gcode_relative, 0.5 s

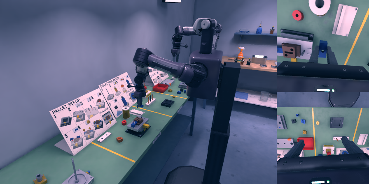R 333 -389 379, 0 0 -100, 0 100 0, 110. L 472 86 137, 0 0 -100, -2 -100 0, 21. Base. Camera -54 1191 766, 40 -83 -39, -90 -43 -2

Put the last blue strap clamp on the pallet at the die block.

T2 G91 G1 X-23.8 Y33.3 Z-2.0 A0.0 B-0.1 C-45.4 S9.4
